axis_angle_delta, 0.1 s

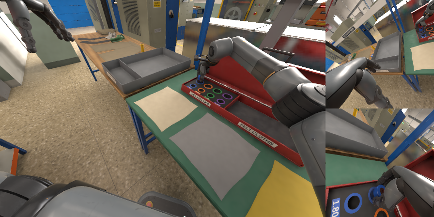R 777 -57 68, 0 0 -100, 99 15 0, 28, tips 16 24 123, 25 67 124, 6 69 125, -14 42 56. L 413 445 322, 0 0 -100, -100 0 0, 96, tips 17 13 122, 29 -106 123, 6 -107 125, -18 -107 121. Base. Head 14 46. Camera 129 20 417, 68 17 -72, 25 -97 0

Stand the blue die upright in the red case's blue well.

right position: 0.0 -0.1 -0.4; gripper: 1.3; thumb: 0.2 2.2 -0.6; index: -0.1 -0.9 -0.3; middle: 0.0 -1.3 -0.5; ring: 0.0 0.0 0.0
left position: -0.1 0.0 0.0
base: 0.0 0.0 0.0
